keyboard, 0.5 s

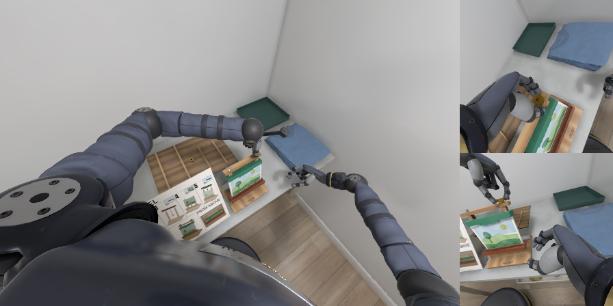R 283 641 297, -74 65 -18, -23 0 97, 25, tips 16 27 124, 23 68 126, 7 67 125, -10 40 66, -22 39 60. L 113 545 385, 13 97 -18, -8 -17 -98, 29, tips 16 -26 124, 24 -70 125, 7 -71 125, -9 -40 62, -21 -40 55. Base. Head 22 55. Camera 1586, 0 82 57, 100 0 0

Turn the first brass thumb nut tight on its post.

R> x1 L> d1 r1 s1 k4 q33 j6 x22 thumb 1 -10 -1 index -1 8 -1 middle 0 7 -1 ring -1 -1 2 little 1 1 2
